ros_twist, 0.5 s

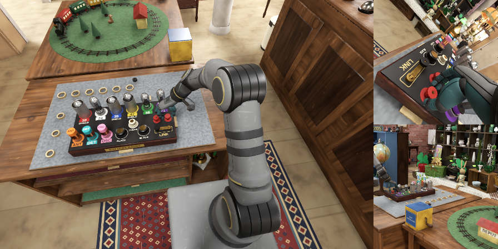R 492 162 83, 1 0 -100, 6 100 0, 31, tips 13 17 104, 18 61 105, 4 61 105. Base. Head -9 56. Camera 10 148 725, 55 -8 -83, -15 -99 0

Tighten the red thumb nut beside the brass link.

twist: {linear: {x: 0.001, y: -0.004, z: 0.000}, angular: {x: 0.01, y: 0.00, z: 1.26}}
gripper: {position: 0.019}
thumb: {thumb_x: 0.000, thumb_y: 0.006, thumb_z: 0.000}
index: {index_x: 0.000, index_y: -0.014, index_z: 0.000}
middle: {middle_x: 0.000, middle_y: -0.015, middle_z: 0.000}
cmd_vel: {linear: {x: 0.000, y: 0.000}, angular: {z: 0.000}}
head: {pan: 0.00, tilt: 0.00}
